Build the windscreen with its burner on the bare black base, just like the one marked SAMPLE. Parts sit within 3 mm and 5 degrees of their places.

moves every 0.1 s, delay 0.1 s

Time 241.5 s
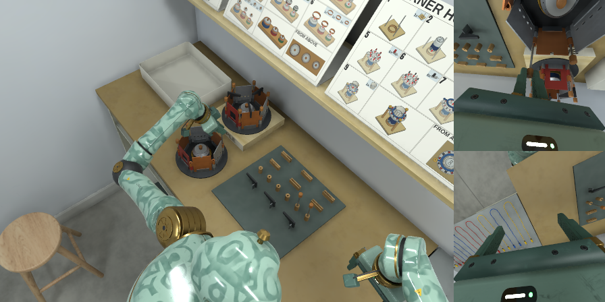C554 R581712311499600500455500589110e593666240 L497753465550584520463499593012e423730404

L500515499
L499513499
L499513499
L500511500
L500508500500500500500
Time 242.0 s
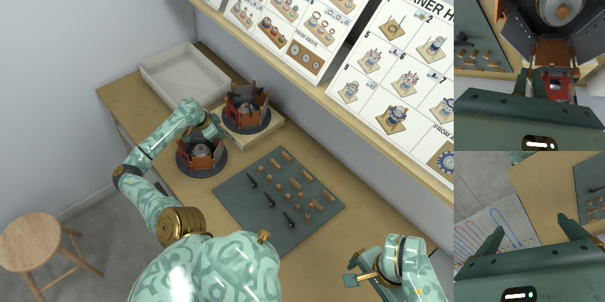C554 R581712311499600500455500589110e593666240 L497760465550584521463499593012e422734402

hold
hold
hold
L500501500500500500518
hold
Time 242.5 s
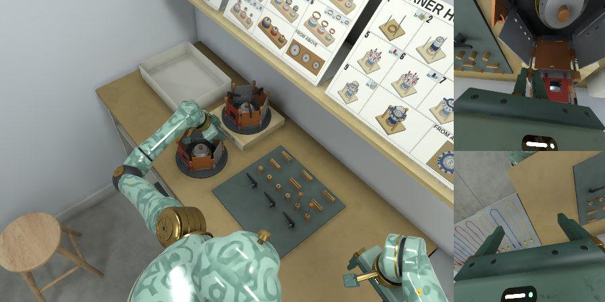C554 R581712311499600500455500589110e593666240 L497761465550584521463499593012e422734402

L500500499
hold
hold
hold
L500498500e502501501
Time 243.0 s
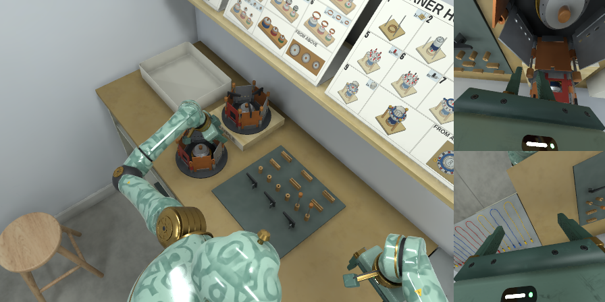C554 R581712311499600500455500589110e593666240 L497762465550584521463499593030e422735402

L500490500e502497503
L500482499e502495504
L503476495e501492505
L508475492e501490506
L515478486e501490506
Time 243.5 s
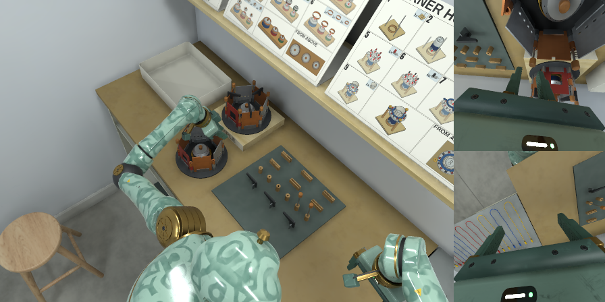C554 R581712311499600499455500589110e593666240 L498754464550584521463498593030e423733403

L522483480e502491506
L529489473e503492506
L534494468e504491507
L537497464e507488510
L539498463499500499503e511486513
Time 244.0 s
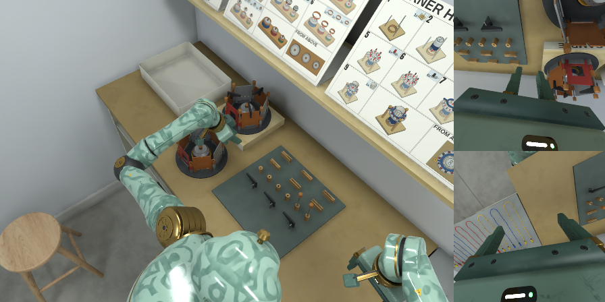C554 R581712311499600500455500589110e593666240 L512748451550584521463498593030e424728407

L539499463e513483515
L538498463e517479517
L538498463e520472519
L538497464e525466520
L539498463
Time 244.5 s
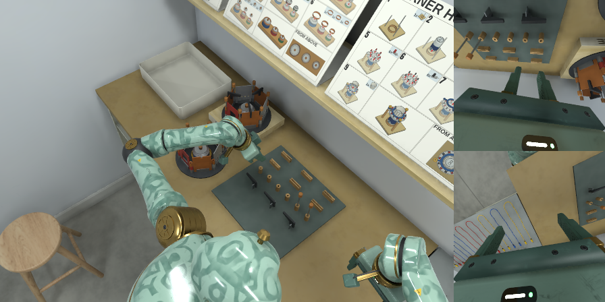C554 R581712311499600499455500589110e593666240 L532747431550584521463499593033e432717415

L539498463
L539498463
L539498463
L538499464500501499500
L535502467
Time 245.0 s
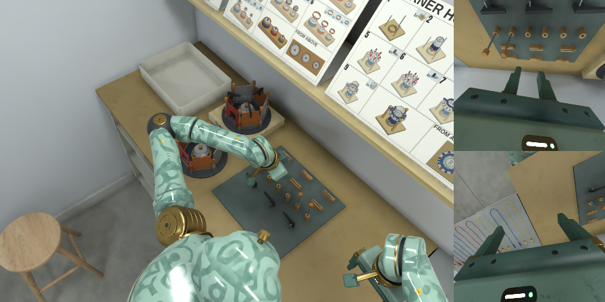C554 R581712311499600499455500589110e593666240 L552747412550584520463500593033e453699424

L528506473
L520510481
L512514489
L506515496
L501510499
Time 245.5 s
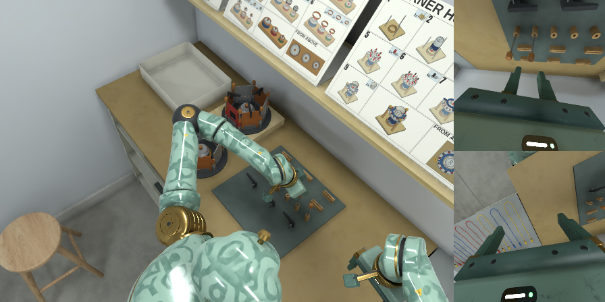C554 R581712311499600500455500589110e593666240 L563752401550584520463500593033e473691425

hold
hold
hold
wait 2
L500505500
L500511499
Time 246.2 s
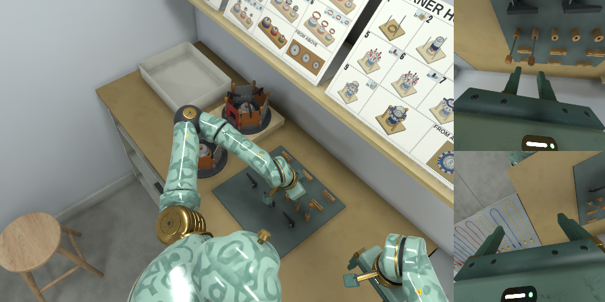C554 R581712311499600500455500589110e593666240 L563754401551584520464500593033e474692425

L499515499501500499500
L499515500
L499512500
L500507500
hold
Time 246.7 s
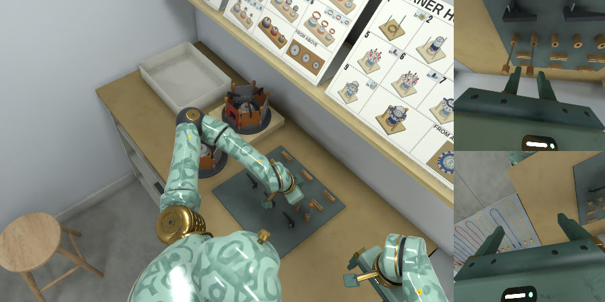C554 R581712311499600500455500589110e593666240 L563760401552583520464500593033e475695426

hold
hold
L499500500500500500467
hold
hold
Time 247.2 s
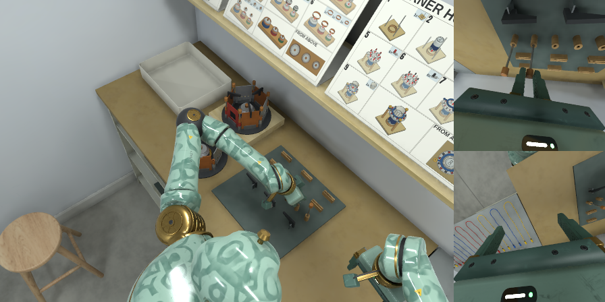C554 R581712311499600500455500589110e593666240 L563761401552583520464500593013e475696426

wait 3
L500499499
L500497499
L500489499
L499480500
L497473500
L495471501
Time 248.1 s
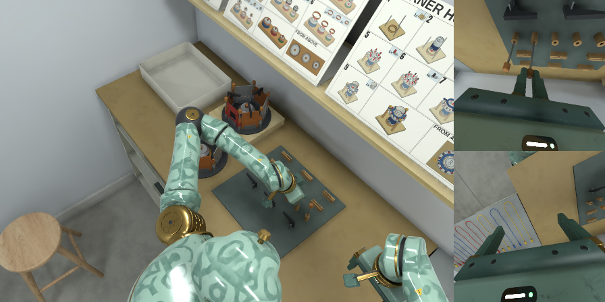C554 R581712311499600500455500589110e593666240 L563757401551583520464500593012e474694426

L486473506500501500500
L476476510500503500500
L463478515499504500500
L455481519500505501500
L451484521500506501500
